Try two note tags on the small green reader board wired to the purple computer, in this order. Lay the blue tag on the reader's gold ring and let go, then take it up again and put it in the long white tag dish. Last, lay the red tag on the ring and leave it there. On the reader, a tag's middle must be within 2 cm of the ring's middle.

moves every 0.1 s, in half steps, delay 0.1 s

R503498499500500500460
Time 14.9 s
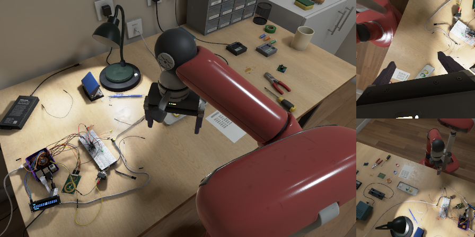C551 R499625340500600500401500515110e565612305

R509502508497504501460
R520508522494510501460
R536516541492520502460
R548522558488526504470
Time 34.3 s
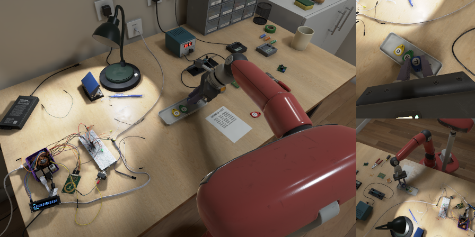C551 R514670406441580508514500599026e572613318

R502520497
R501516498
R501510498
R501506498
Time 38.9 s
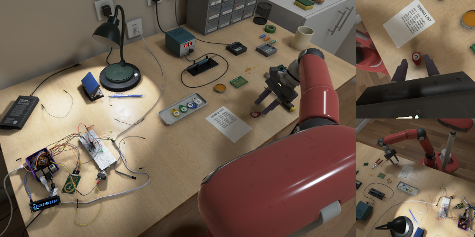C551 R579671396450585483469500595043e582614323

R492526495
R497514498
R499506497
R501502498
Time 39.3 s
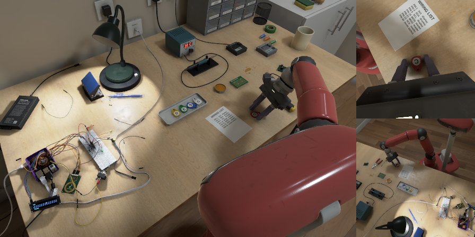C551 R577675395450585483469501595043e582614323

hold
hold
R501498498502500501460
R501498498502500501460
R501498498500500500462
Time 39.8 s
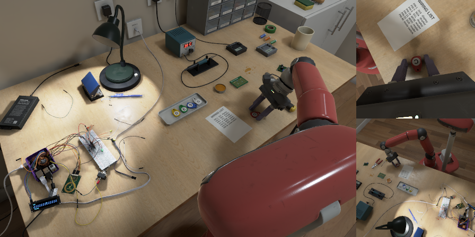C551 R577676395449585483468500595031e582613322

hold
hold
hold
R501482498
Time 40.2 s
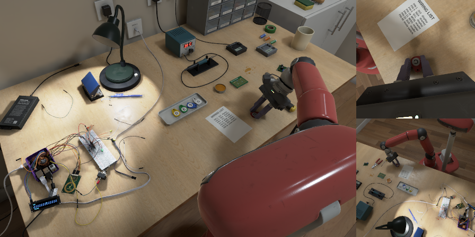C551 R577676395450585483468500595027e582613323

R498462499
R477440502500498500500
R452432505500496500500
R424438509500492500500
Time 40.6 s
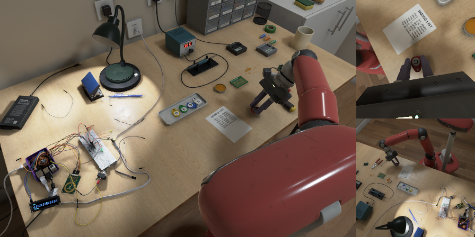C551 R572665396450585482467501594027e581613322

R408454509501492503500
R396468497501492503500
R395478484502492501500
R396484466500490500500
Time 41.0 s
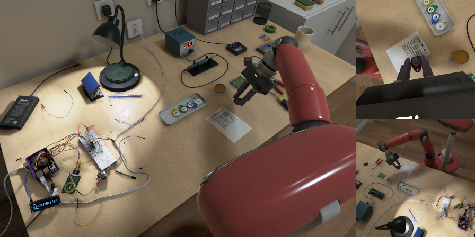C551 R552658396451585480462500592027e578613321

R399490454500490500500
R404494445502490501500
R406496439502492501500
R408498440499492502500
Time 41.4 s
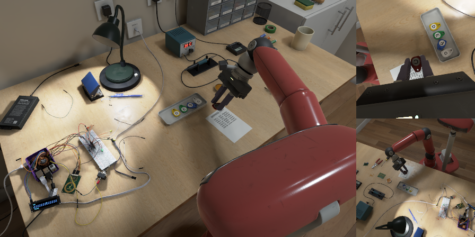C551 R531657385453585477455500589027e577612314

R406498439499490502500
R408498440500490500500
R407498437500492500500
R406498439500492500500
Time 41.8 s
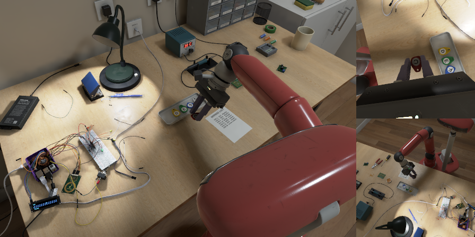C551 R509657371455585473449500586027e576611310

R406498439499490502500
R405498441501490503500
R407498442502492501500
R406496444500492500500
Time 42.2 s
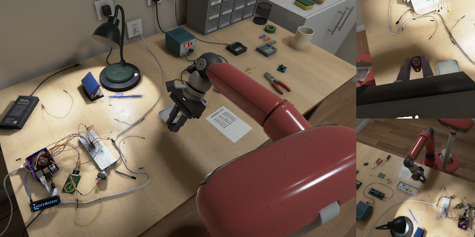C551 R492657361456585470444500583027e572611310

R403496444500490500500
R402498446499490502500e448512512
R403498447501490503500
R402496449501490503500
